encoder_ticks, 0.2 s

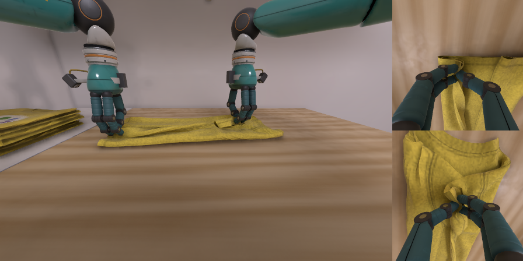R joints 106 49 -72 81 91 -92 -146, 572 -129 36, -7 -2 -100, -93 -36 7, 0, tips 0 -6 142, 12 7 144, -12 7 145. L joints 99 68 -69 105 -88 88 64, 496 203 29, -6 0 -100, 99 8 -6, 0, tips 0 6 142, 12 -6 145, -12 -6 145. Torso joints 373. Base. Head 0 22. Camera 187 0 152, 93 0 -38, 0 -100 0
3254,2611,1234,2969,3080,1006,385,0,0,-6,142,12,7,144,-12,7,145,3171,2822,1259,3245,1045,3046,2778,0,0,6,142,12,-6,145,-12,-6,145,373,0,0,2048,2048,2299

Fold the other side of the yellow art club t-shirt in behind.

3251,2603,1230,2958,3076,1004,376,0,0,9,134,12,-7,138,-12,-7,138,3168,2816,1257,3233,1045,3046,2771,0,0,-10,133,12,8,137,-12,9,138,373,0,0,2048,2047,2301
